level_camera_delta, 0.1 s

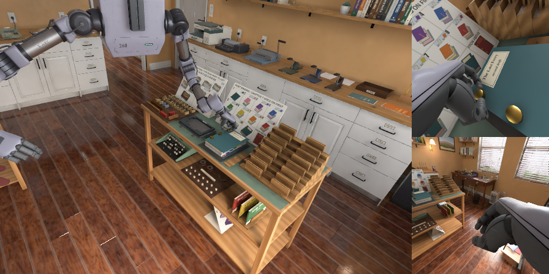R -547 559 651, 33 85 41, 90 -15 -42, 14, tips 15 32 125, 22 62 125, 5 61 126, -11 40 66, -27 37 60. L 210 816 1282, 0 100 1, -100 0 -10, 7, tips 16 -30 108, 22 -61 109, 5 -44 69, -11 -40 61, -27 -38 56. Base. Camera 867, 5 56 82, 100 -8 0

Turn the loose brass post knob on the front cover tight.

R500501500500500500499t500500500i500500500r500500500l500500500 L501500501499561500493t502486494i499514492m500500497r500499497l500500498 B500500500
